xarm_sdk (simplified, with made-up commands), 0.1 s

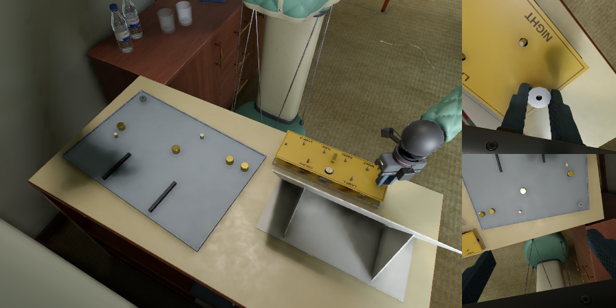R 736 -80 1364, 0 0 -100, 0 -100 0, 110. L 557 619 888, 0 0 -100, -61 79 0, 24. Camera 1184 457 1660, -49 -30 -82, -53 85 1
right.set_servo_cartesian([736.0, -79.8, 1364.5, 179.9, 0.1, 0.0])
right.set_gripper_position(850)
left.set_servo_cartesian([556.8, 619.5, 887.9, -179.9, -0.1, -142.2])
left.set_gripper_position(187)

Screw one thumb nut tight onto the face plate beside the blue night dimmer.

left.set_servo_cartesian([556.0, 619.1, 887.2, -179.9, -0.2, -170.7])
left.set_gripper_position(0)
